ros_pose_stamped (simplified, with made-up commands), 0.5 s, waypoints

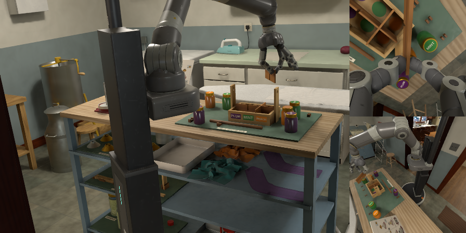R 669 171 255, 11 -3 -99, 95 -28 12, 0, tips 0 -13 175, 30 95 177, 0 9 178, -30 95 177. Base. Camera -437 -1302 645, 35 88 -31, 92 -40 -8
pose: {position: {x: 0.6694, y: 0.1710, z: 0.2549}, orientation: {x: 0.799, y: 0.599, z: 0.037, w: 0.046}}
gripper: {position: 0.0000}
thumb: {thumb_x: 0.0000, thumb_y: -0.0126, thumb_z: 0.1747}
index: {index_x: 0.0303, index_y: 0.0947, index_z: 0.1766}
middle: {middle_x: 0.0000, middle_y: 0.0090, middle_z: 0.1776}
ring: {ring_x: -0.0303, ring_y: 0.0950, ring_z: 0.1767}
base: {forward: 0.0000, left: 0.0000, turn_left: 0.000}

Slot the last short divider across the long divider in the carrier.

pose: {position: {x: 0.5793, y: 0.2124, z: 0.2430}, orientation: {x: 0.920, y: 0.386, z: 0.027, w: 0.055}}
thumb: {thumb_x: 0.0000, thumb_y: 0.0054, thumb_z: 0.1654}
index: {index_x: 0.0303, index_y: 0.0946, index_z: 0.1767}
middle: {middle_x: 0.0000, middle_y: -0.0207, middle_z: 0.1605}
ring: {ring_x: -0.0303, ring_y: 0.0954, ring_z: 0.1762}
base: {forward: -0.0002, left: 0.0000, turn_left: 0.000}
